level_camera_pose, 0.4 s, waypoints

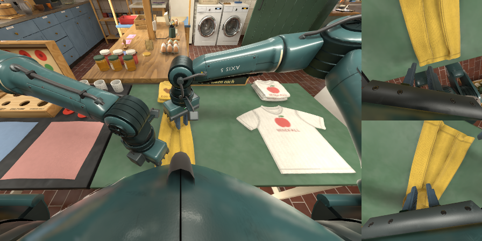R 4 361 286, 1 100 1, -84 1 -55, 24. L -86 374 147, 5 100 -1, 88 -5 -47, 28. Base. Head 0 50. Camera 456, 0 77 64, 100 0 0
R501590322501600501416501445024 L479593287505600499588495453028 B500500500 E500500

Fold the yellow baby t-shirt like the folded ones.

R507591313501600500431500427024 L477595287502600500573498431028
